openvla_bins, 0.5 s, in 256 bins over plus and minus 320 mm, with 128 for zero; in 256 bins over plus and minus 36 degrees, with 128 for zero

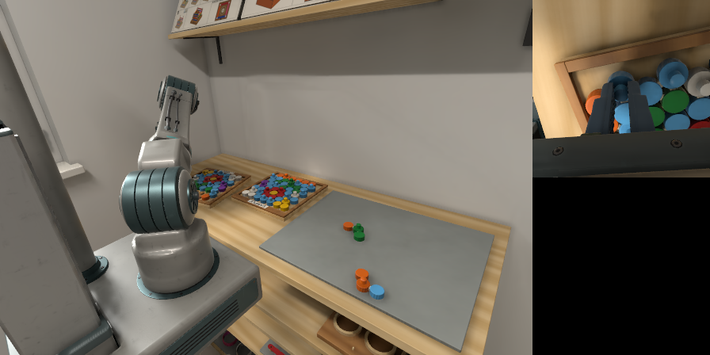R -372 15 1201, 8 91 41, 62 -36 69, 13. Base. Camera 524, -9 -91 -41

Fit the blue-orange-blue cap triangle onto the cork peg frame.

128 130 128 128 128 128 0 128 128 128
